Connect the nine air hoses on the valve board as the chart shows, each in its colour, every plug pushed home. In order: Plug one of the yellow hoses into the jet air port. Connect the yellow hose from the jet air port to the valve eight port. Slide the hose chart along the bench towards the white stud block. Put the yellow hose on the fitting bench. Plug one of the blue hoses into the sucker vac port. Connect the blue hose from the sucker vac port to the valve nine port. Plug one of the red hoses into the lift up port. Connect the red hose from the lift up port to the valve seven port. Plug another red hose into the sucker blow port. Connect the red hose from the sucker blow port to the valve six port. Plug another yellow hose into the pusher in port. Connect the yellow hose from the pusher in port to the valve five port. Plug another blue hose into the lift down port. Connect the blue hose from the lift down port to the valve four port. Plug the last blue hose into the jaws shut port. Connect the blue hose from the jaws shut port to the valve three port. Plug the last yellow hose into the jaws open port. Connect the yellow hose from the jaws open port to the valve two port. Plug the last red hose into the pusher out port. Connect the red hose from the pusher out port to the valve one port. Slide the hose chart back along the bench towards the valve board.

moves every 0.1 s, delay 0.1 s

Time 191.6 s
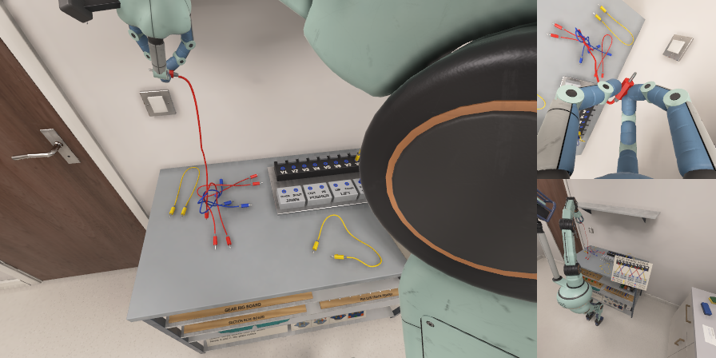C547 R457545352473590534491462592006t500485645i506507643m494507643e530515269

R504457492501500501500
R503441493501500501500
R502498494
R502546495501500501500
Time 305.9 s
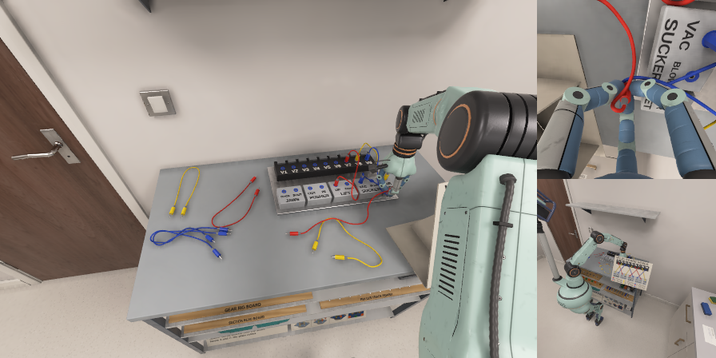C547 R601647371508599486528511595007t500489647i509507647m491506647e571543307

R500491500
R500492501
R499490501
R499486501
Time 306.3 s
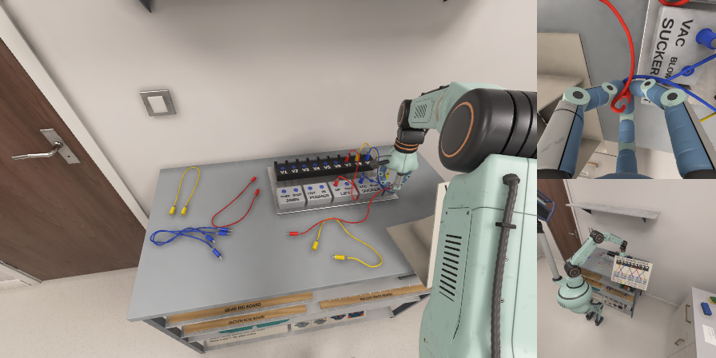C547 R601643371508599486528511595007t500489647i509507647m491506647e571542306

R498482501
R498481502
R498483502
R499490501
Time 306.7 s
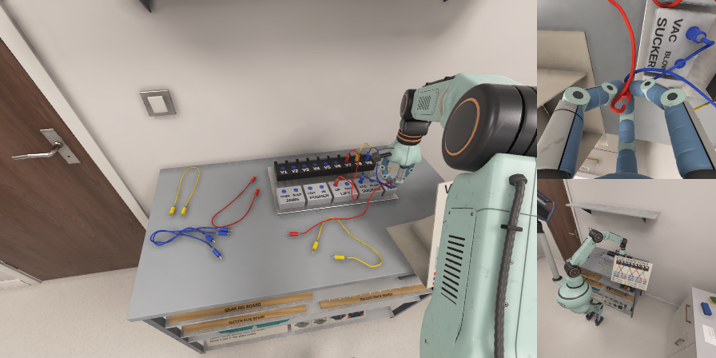C547 R600635372508599486528511595007t500489647i509507647m491506647e570539305

R500496500
hold
R500500500
hold
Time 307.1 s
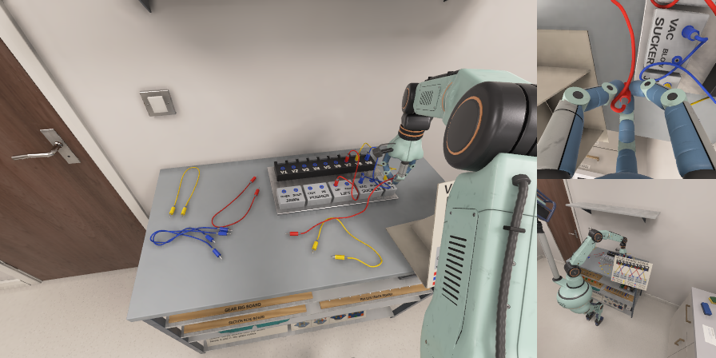C547 R600633372508599486528511595007t500489647i509507647m491506647e570539304

R498501502500499500500
R492503513501495501500
R486506524503491501500
R482508529503489501500
